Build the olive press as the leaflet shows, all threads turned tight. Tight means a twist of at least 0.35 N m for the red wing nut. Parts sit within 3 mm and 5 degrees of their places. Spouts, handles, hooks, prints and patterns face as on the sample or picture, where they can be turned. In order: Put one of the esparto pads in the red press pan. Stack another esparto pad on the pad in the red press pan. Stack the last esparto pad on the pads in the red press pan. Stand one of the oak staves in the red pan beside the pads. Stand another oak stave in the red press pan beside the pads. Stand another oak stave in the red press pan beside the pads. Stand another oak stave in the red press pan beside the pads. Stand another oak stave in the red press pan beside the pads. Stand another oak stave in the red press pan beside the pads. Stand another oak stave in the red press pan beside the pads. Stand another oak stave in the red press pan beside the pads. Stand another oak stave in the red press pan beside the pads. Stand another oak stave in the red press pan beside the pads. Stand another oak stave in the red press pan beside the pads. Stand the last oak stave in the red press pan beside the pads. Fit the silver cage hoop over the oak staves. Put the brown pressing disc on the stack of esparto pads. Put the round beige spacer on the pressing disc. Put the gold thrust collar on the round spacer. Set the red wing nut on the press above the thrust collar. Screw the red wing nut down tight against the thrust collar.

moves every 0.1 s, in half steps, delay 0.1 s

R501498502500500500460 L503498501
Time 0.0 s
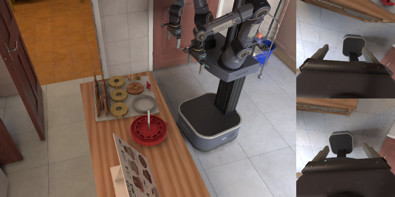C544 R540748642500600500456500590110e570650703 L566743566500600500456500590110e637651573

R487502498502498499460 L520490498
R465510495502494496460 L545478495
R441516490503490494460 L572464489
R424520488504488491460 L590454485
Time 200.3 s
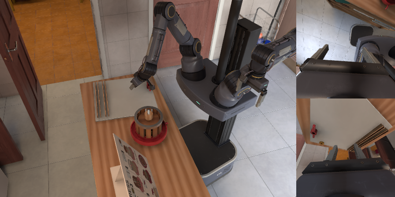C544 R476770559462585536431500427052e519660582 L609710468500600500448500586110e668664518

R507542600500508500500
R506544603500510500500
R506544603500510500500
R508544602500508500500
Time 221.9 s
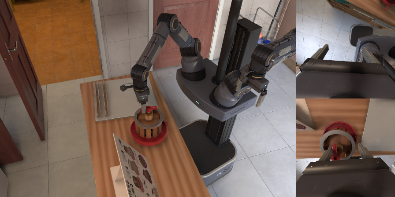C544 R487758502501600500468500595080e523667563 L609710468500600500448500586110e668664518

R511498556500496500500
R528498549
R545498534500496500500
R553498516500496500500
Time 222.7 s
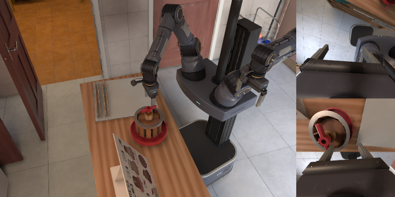C544 R500758510500600500464500593079e528659572 L609710468500600500448500586110e668664518

R500498447500496500500
R480498449498496501500
R463500459497496499500
R450500473499496498500
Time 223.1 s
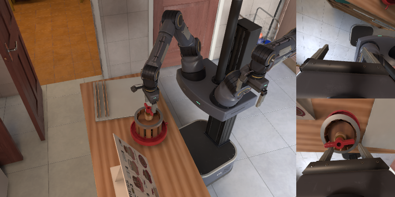C544 R499757499500600501461499592080e528663564 L610710468500600500448500586110e668664518

R442498496500496500500
R444498516
R455498535498498501500
R469498546498496501500
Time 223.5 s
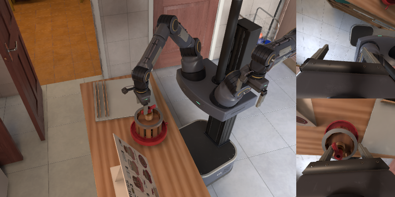C544 R488758499500600501458499591080e522668562 L609710468500600500448500586110e668664518

R485498555
R503498558500496500500
R526498550500496500500
R541498539500496500500
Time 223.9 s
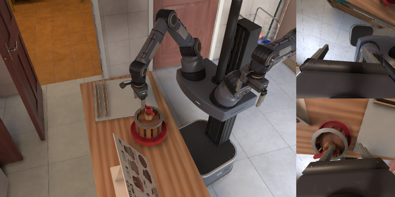C544 R486757510500600500456500590080e521664569 L609710468500600500448500586110e668664518

R553498520500496500500
R554498501500496500500
R551498480502496499500
R540498465500496500500
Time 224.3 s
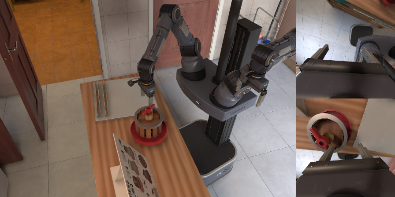C544 R496757512500600500454500589080e526660573 L609710468500600500448500586110e668664518

R526498453500496500500
R509498447500496500500
R484498449500496500500
R467498454499496498500
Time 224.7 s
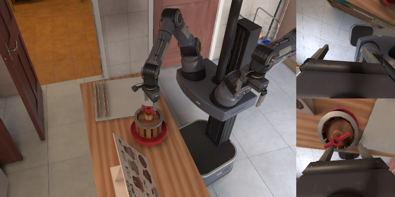C544 R500757502500600501451499587079e527662567 L610710468500600500448500586110e668664518

R454498471497496499500
R446500490498496501500
R448500514
R456500528500498500500
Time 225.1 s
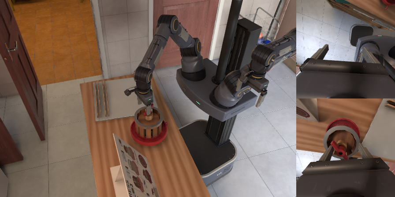C544 R490757497500600500448500586080e523668561 L609710468500600500448500586110e668664518

R472498523
hold
R500498504
hold
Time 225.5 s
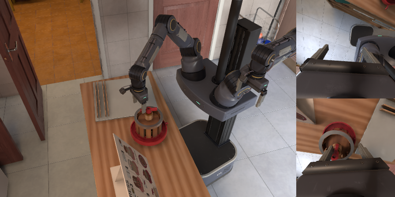C544 R485757500500600500448500585080e520669563 L609710468500600500448500586110e668664518

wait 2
R489498520500486500500
R479500540500470500500
R487500549500464500500
R507498544500466500500
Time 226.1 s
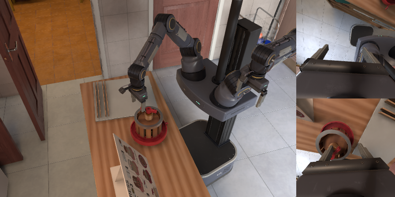C544 R483757503500600500439500579080e519668566 L610710467500600500448500586110e668664518

R528498532500466500500
R540500518500466500500
R546500496500466500500
R545500479500466500500
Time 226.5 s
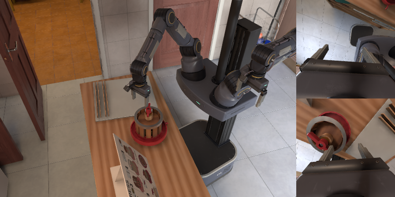C544 R487758510500600500422500562080e519664572 L609710468500600500448500586110e668664518

R540500461500466500500
R529500446500466500500
R511500438500466500500
R494500437499466498500
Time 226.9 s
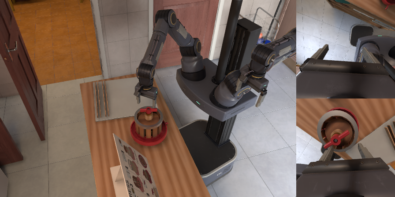C544 R495758502500600501408499540079e520665568 L609710468500600500448500586110e668664518

R473500442499466498500
R461498456498470501500
R474484478498480501500
R494470497498492501467
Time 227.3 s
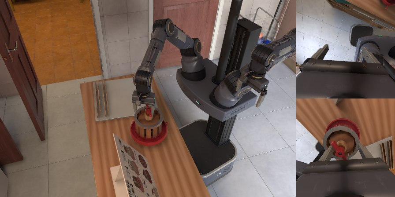C544 R490758490500600501401500517080e517674559 L609710468500600500448500586110e668664518

R522472518
R541486532
R541496532
R530498524
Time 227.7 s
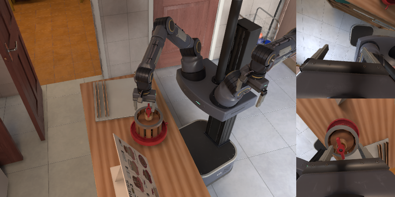C544 R494754492500600500401500513077e518670562 L610710468500600500448500586110e668664518

R517498513
hold
hold
hold
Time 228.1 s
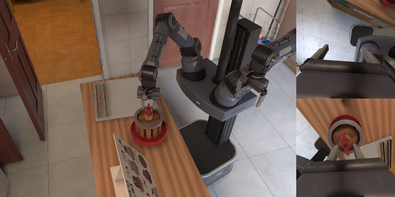C544 R498753495500600500401500513047e520667565 L609710468500600500448500586110e668664518

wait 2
R500512504
R500524504
R499528503
R501522502
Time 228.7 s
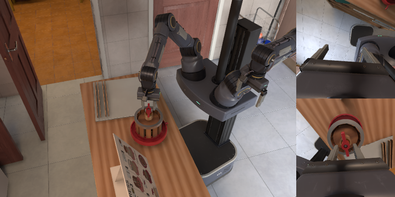C544 R497756495500600500401500513047e519668564 L609710468500600500448500586110e668664518

R502514503
hold
hold
R501498502500500500460
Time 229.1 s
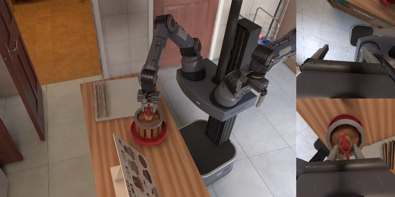C544 R498760495500600500401500513047e519669564 L609710468500600500448500586110e668664518

R501498502500500500460
R501498502500500500460
hold
R501498502500500500460
R501498502500500500471
R501498502500506500500
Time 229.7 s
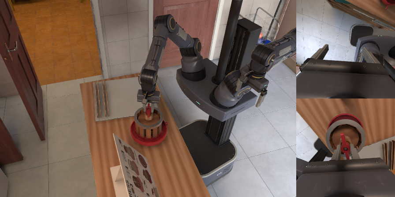C544 R497759495500600500401500513028e519669563 L609710468500600500448500586110e668664518

R501498502500538500500
R501500502500574500500
R501500502500592500500
R501500502500594500500
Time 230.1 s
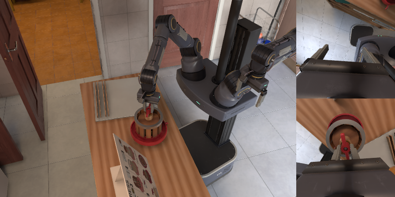C544 R498760495500600500408500540028e521668562 L609710468500600500448500586110e668664518

R499500503500596500500
R499500503500594500500
R499500503500592500500
R499500503500592500500
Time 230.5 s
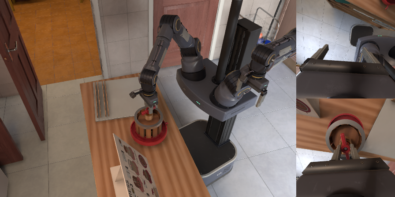C544 R498760495500600500456500590028e526667560 L610710468500600500448500586110e668664518

R500500504500594500500
R500500504500594500500
R500500504500594500500
R500500504500594500500
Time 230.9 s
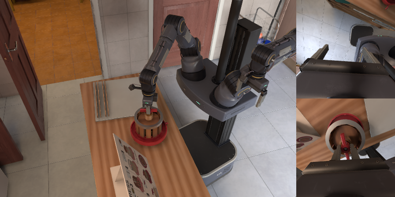C544 R498760495501600500522500598028e531666557 L610710467500600500448500586110e668664518

R500500504501594502500
R500500504501592502500
R500498504500570500500
R500498504500550500500
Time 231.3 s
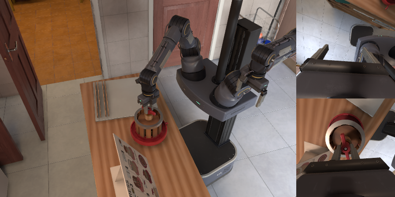C544 R498760495500600500579500561028e537666553 L609710468500600500448500586110e668664518

R500498504502538499500
R500498504502538499500
R500498504502538499500
R501498506502538499500
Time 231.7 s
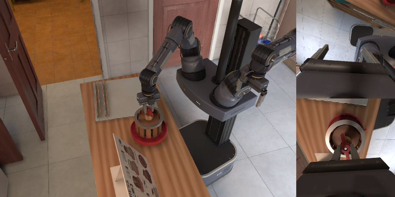C544 R498760495500600499595500532028e539667552 L609710468500600500448500586110e668664518

R500498504500538500500
R502500503500538500500
R502500503502538499500
R501500502500536500500
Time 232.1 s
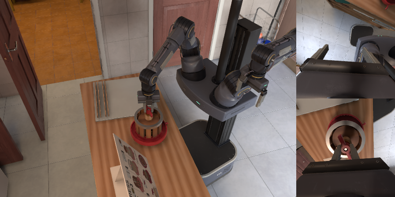C544 R497760495500600500600500504027e542667550 L610710468500600500448500586110e668664518

R501500502500536500500
R501500502500538500500
R501500502500532500500
R501498502500498500500
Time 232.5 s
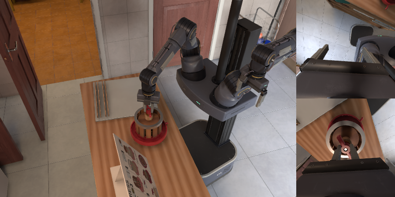C544 R498760495500600500598500479027e544668549 L610710468500600500448500586110e668664518

hold
hold
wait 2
R501498502500496500520
hold
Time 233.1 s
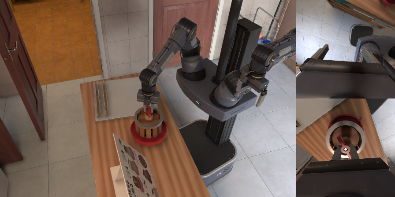C544 R498760495500600500598500479027e544668549 L609710468500600500448500586110e668664518

hold
hold
hold
hold
